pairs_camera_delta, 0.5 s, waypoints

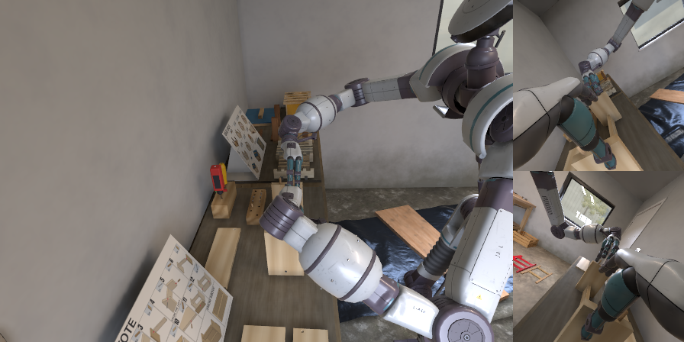R 146 49 1245, 3 100 3, -15 3 -99, 119, tips 22 -14 152, 30 128 154, 6 130 155. L 119 140 1037, 15 56 81, -5 82 -56, 119, tips 21 14 152, 30 -130 154, 6 -131 155. Base. Camera 1704, -9 -87 -49

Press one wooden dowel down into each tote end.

R: position x=+0 y=+0 z=+0 thumb thumb_x=+0 thumb_y=+0 thumb_z=+0 index index_x=+0 index_y=+2 index_z=+0 middle middle_x=+0 middle_y=+0 middle_z=+0 | L: position x=+2 y=+21 z=+21 rotation rx=+0.8 ry=+0.1 rz=+0.4 grip=-1 thumb thumb_x=+0 thumb_y=+0 thumb_z=+0 index index_x=-1 index_y=+0 index_z=+0 middle middle_x=+0 middle_y=+1 middle_z=-1 | base forward=-1 left=+0 turn_left=+0.0
